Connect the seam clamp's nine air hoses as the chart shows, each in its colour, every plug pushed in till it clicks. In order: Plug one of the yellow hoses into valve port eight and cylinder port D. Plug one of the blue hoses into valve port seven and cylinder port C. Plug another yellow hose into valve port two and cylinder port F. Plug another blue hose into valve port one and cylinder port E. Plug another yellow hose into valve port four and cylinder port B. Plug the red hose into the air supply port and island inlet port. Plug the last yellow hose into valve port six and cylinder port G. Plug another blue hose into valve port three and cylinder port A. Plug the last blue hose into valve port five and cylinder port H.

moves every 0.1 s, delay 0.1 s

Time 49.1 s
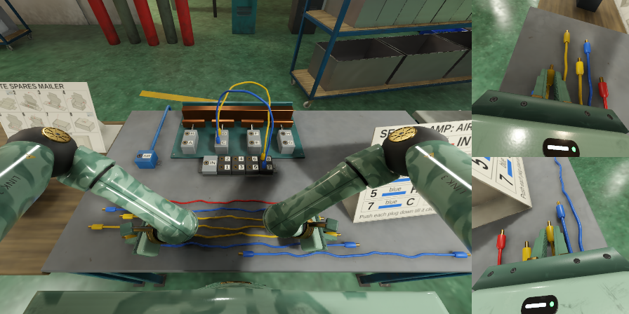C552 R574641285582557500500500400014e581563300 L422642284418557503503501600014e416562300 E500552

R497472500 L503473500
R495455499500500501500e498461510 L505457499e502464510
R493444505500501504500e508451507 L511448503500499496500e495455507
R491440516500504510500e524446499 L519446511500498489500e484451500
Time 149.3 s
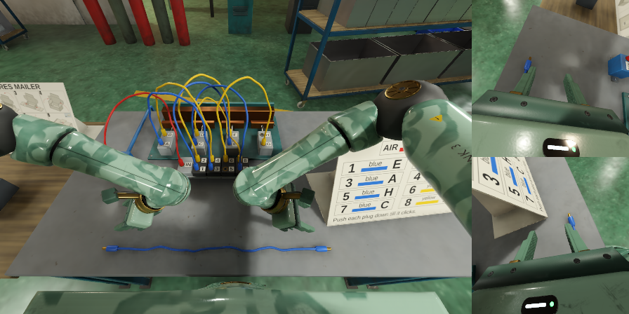C552 R553624291578563494494498400056e568545306 L423624292422562496496501600056e405547298 E500552

R501515500501496495500 L499516499500504505500
R500507500 L500507500
L501502499500501500500
R500500499500500500500
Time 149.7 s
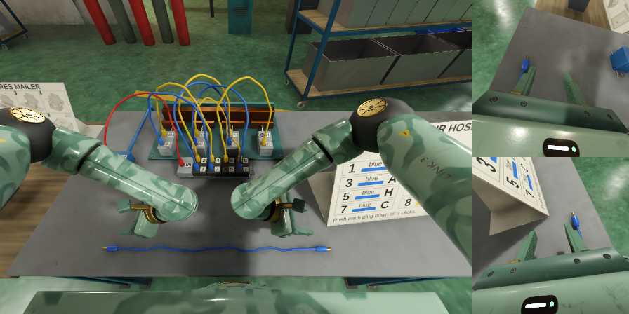C552 R553630291582557499499499400056e562552306 L423630291417556500502501600056e412553301 E500552

L500499500
B498500500
B489500500
B475500501
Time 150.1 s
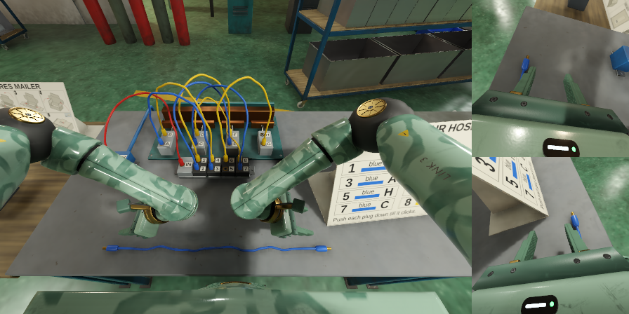C552 R553630291582557498499498400056e562552305 L423630291418557501502502600056e412553300 E500552

B465501501
B465501501
B476501501
hold
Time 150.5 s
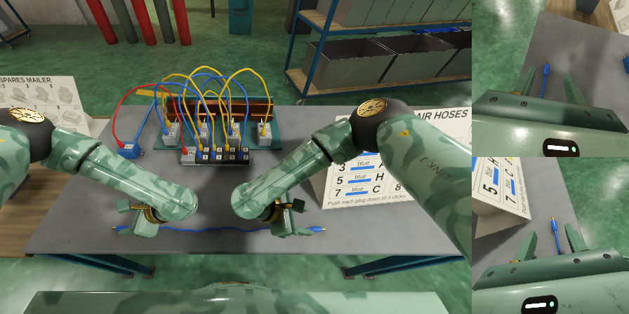C552 R553630292582557499499499400056e562552309 L423630292418557501502501600056e412553304 E500552

hold
hold
hold
hold
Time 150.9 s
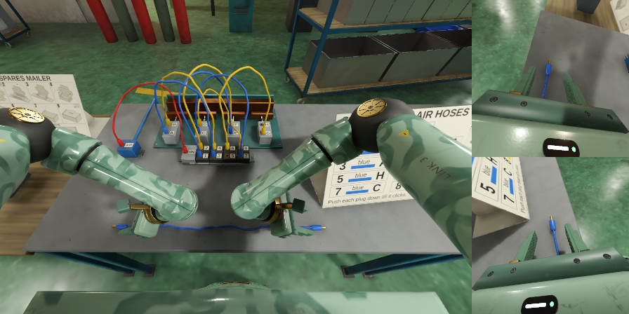C552 R553630291582557498499498400056e562552305 L423630291418557501502502600056e412553300 E500552

hold
hold
R506503500500500500473 L495503500500500500473
R512506499 L489507499
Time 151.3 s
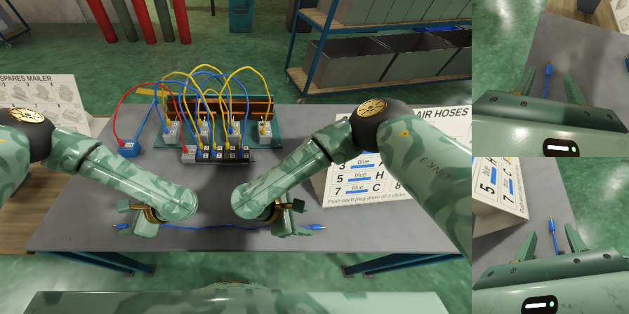C552 R554630291582557498499499400054e562552305 L423630291418557501502502600056e412553300 E500552

R516509499501500500500 L485510500501500500500
R518512499 L483512501
R517514500 L484514501501500499500
R514514500 L487515500
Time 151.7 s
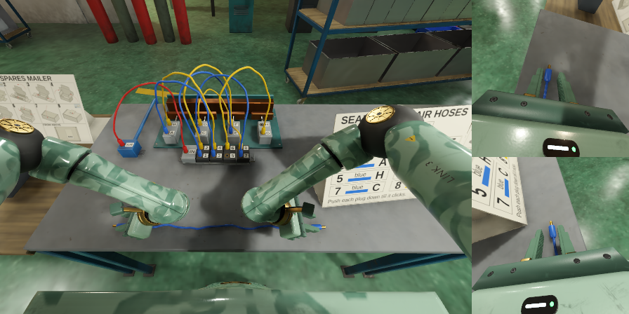C552 R561635291582557499499499400029e568555305 L416635292418557501502501600029e407556297 E500552

R509514499501500501500 L492514500
R505512500e507513495 L496512499
R502509500 L499508500
R501505500 L499504500
